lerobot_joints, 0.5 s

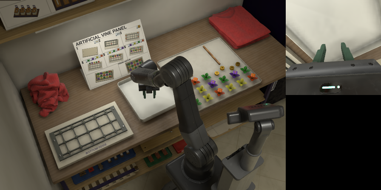R joints -6 31 93 1 55 38, 514 -15 74, 0 1 -100, -54 -84 -1, 42. Torso joints 411. Base. Camera -438 561 1520, 53 -30 -79, -55 -84 -5
{"j1.pos": -6.1, "j2.pos": 31.4, "j3.pos": 93.3, "j4.pos": 0.5, "j5.pos": 55.2, "j6.pos": 38.4, "grip.pos": 38, "t1.pos": 411.3, "forward.pos": 0.0, "left.pos": 0.0, "turn_left.pos": 0.0}

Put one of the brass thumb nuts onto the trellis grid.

{"j1.pos": 9.3, "j2.pos": 32.2, "j3.pos": 91.6, "j4.pos": 0.0, "j5.pos": 56.3, "j6.pos": 31.7, "grip.pos": 38, "t1.pos": 411.3, "forward.pos": -0.1, "left.pos": 0.0, "turn_left.pos": 0.0}
